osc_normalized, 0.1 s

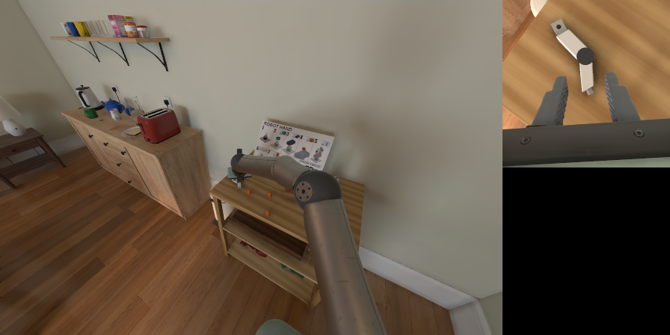R 540 578 888, 41 34 -85, 63 -77 0, 38. Base. Camera 6 193 1486, 67 39 -63, 51 -86 0

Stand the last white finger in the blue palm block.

[0.013, 0.009, -0.062, 0.000, 0.000, 0.000, 0.30, 0.000, 0.000, 0.000]
